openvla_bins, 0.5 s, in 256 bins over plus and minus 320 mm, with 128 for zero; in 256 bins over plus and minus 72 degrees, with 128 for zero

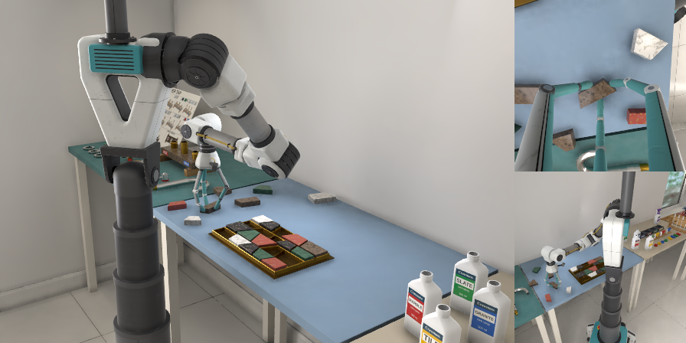R -170 122 1961, 0 95 31, -99 -5 14, 38, tips 0 -24 199, 24 14 199, -21 12 199. Base. Camera 752, 0 -95 -31

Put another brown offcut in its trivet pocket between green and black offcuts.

132 115 119 128 122 126 31 128 129 127 128 128 128 128 127 127 128 128 128
